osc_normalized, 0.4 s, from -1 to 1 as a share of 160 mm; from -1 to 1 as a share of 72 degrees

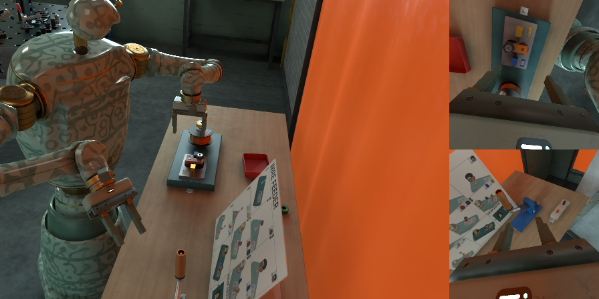R 553 -328 217, 78 -21 -59, -27 -96 -1, 48. L 356 211 169, 1 0 -100, -91 -42 -1, 90. Base. Camera 1006 -821 886, -37 76 -54, 87 49 9

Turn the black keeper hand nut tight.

[0.000, 0.000, 0.000, 0.000, 0.000, 0.000, 0.14, -0.051, 0.007, 0.028, 0.000, 0.000, 0.000, -0.63, 0.000, 0.000, 0.000]
